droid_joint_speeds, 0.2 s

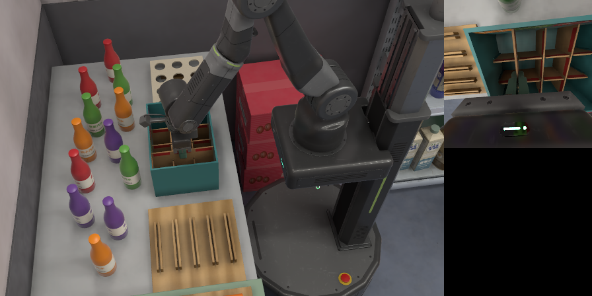R joints -12 38 108 0 34 12, 452 17 105, 0 0 -100, 0 -100 0, 2. Torso joints 473. Base. Camera 453 873 1238, -8 -60 -79, -99 14 0

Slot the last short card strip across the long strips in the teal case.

[0.00, 0.28, 0.03, 0.00, -0.31, 0.00, 1.00, 0.000, 0.000, 0.000, 0.00]
